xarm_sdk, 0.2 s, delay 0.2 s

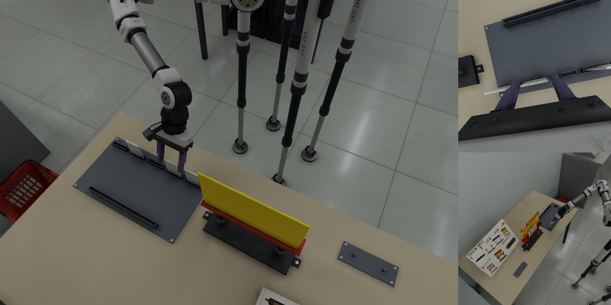R 682 149 75, 39 15 -91, 35 -94 0, 64. Base. Camera 833 645 869, -33 -43 -84, -76 64 -3
arm.set_servo_cartesian([681.9, 149.4, 75.1, -179.9, -24.7, 20.4])
arm.set_gripper_position(491)
base.move(0.0, 0.0, 0.0)

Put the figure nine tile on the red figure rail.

arm.set_servo_cartesian([681.9, 149.5, 79.1, -179.9, -24.7, 20.3])
arm.set_gripper_position(358)
